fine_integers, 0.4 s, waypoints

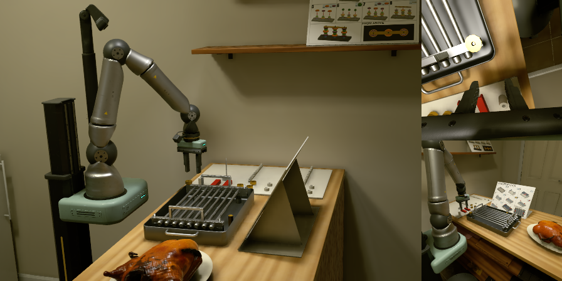R 337 179 105, 0 0 -100, -97 23 0, 42. Base. Camera 1052 -1712 690, -31 92 -23, 95 31 -4
33719,17931,10504,19516,-24617,37,4247,0,0,0

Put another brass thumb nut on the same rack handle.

37688,24212,9096,25600,-18199,-50,4247,0,-6,0
